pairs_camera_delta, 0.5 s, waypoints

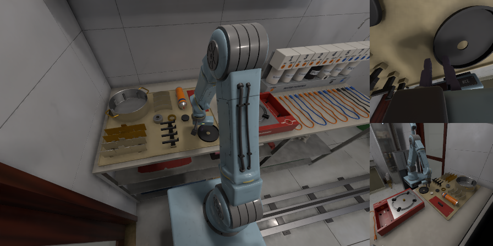R 67 30 753, 0 64 77, 100 4 -4, 20. Base. Head -12 51. Camera 648, 0 -64 -77

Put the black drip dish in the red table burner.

position x=+5 y=+15 z=+22 rotation rx=+0.4 ry=+0.4 rz=-0.3 | base forward=+0 left=+0 turn_left=+0.0
